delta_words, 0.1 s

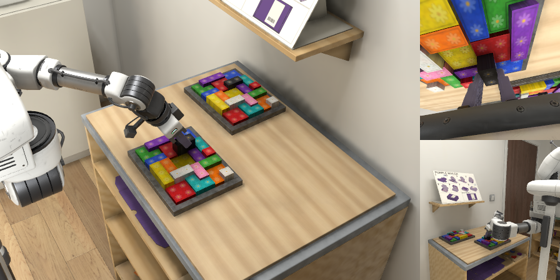R -70 876 1017, 42 86 28, -54 -1 84, 26. Base. Camera 953, 0 65 76, 100 0 0

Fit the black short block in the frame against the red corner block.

R down 6 close 11 B500500500
